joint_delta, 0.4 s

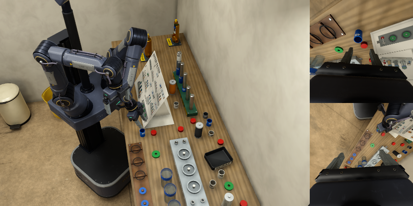R joints -45 18 -25 80 -11 91 21, 426 -134 434, 0 0 -100, 0 100 0, 110. L joints -29 48 7 123 -83 41 132, 390 46 103, 36 16 -92, -40 92 1, 52. Torso joints 573. Base. Camera 1163 -708 1416, -45 51 -73, 76 65 -2

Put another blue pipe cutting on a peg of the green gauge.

L488544489484450488535500 B500500500
